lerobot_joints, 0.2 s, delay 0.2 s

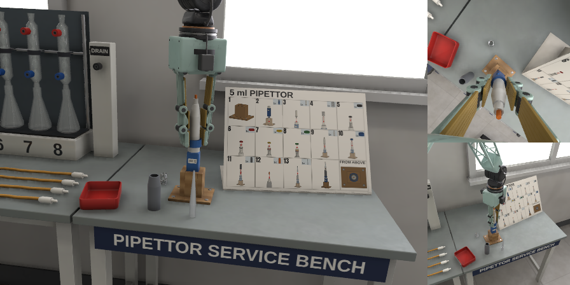R joints -36 47 99 0 35 92, 685 469 166, 0 0 -100, 84 55 0, 37. Torso joints 145. Base. Camera 835 -448 430, -10 95 -29, 99 12 5
{"j1.pos": -35.6, "j2.pos": 46.6, "j3.pos": 98.9, "j4.pos": 0.0, "j5.pos": 34.6, "j6.pos": 92.4, "grip.pos": 21, "t1.pos": 144.9, "forward.pos": 0.0, "left.pos": 0.0, "turn_left.pos": 0.0}

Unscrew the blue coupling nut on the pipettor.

{"j1.pos": -35.6, "j2.pos": 46.6, "j3.pos": 98.8, "j4.pos": -0.1, "j5.pos": 34.7, "j6.pos": 88.8, "grip.pos": 15, "t1.pos": 144.9, "forward.pos": 0.2, "left.pos": 0.0, "turn_left.pos": 0.0}
